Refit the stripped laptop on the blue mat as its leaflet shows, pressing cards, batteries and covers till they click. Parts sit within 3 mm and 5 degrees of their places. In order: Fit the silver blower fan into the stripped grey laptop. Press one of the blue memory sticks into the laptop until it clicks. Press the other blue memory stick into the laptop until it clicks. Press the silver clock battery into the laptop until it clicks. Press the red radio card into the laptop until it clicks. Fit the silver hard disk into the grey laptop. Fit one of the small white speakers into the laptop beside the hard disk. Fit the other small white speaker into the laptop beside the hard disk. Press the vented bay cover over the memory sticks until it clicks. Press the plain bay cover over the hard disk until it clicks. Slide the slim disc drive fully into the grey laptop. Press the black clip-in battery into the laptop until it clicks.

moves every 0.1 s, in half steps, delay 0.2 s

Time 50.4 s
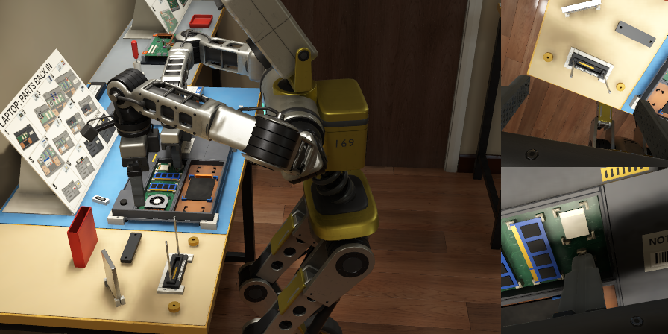C533 R441754639500600500512500599000e448700711 L438698536500600500493500600110e501655504

hold
R500510500
R500516500
R500518500
R500522500
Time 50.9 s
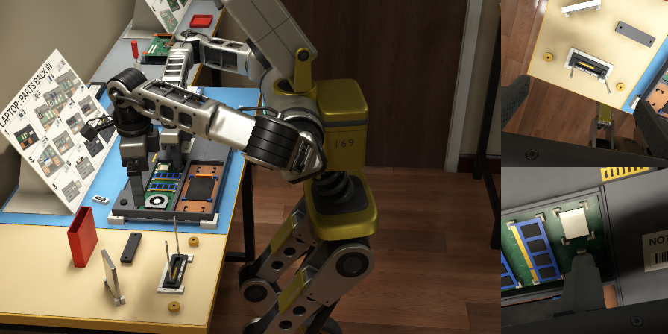C533 R441754639500600500512500599000e448700711 L438698536500600500494500600110e501655504

R500526500
R500528500
R500530500
R500528500
R500516500
R500506500
R500504500
hold
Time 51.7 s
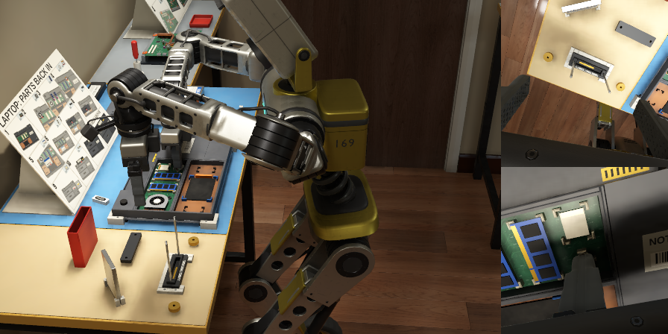C533 R441754639500600500512500599000e448701711 L438698536500600500493500600110e501655504

hold
hold
R498504500
R496504500
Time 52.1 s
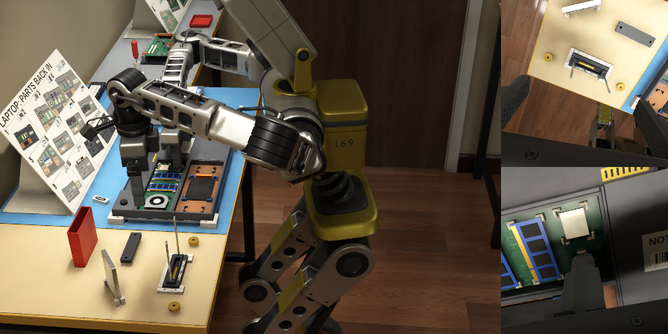C533 R441754639500600500512500599000e448701711 L438698536500600500493500600110e501655504

R494506499
R494506499
R494506499
R494506501
hold
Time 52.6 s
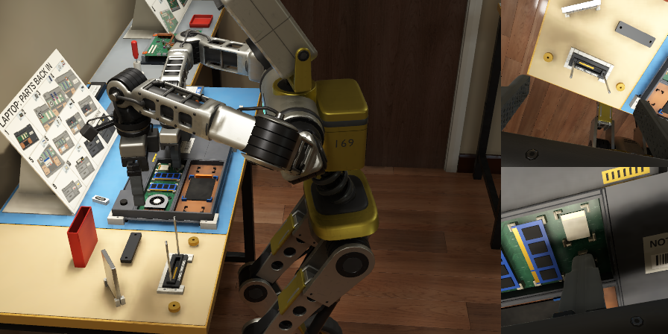C533 R440754639500600500512500599000e448701711 L438698536500600500494500600110e501655504

hold
hold
R500500500500500500527
R502496500
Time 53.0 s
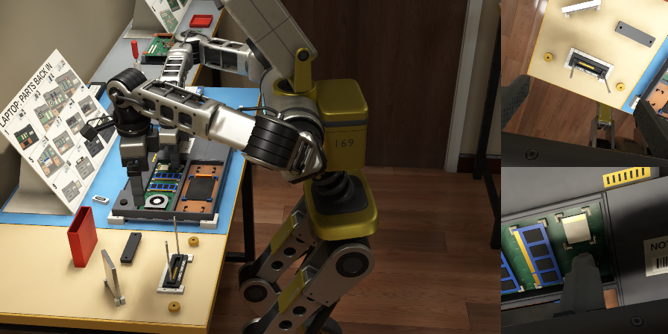C533 R440754639500600500512500599000e448701711 L438698536500600500494500600110e501655504

R506494501
R510494499
R512498499
R510502499
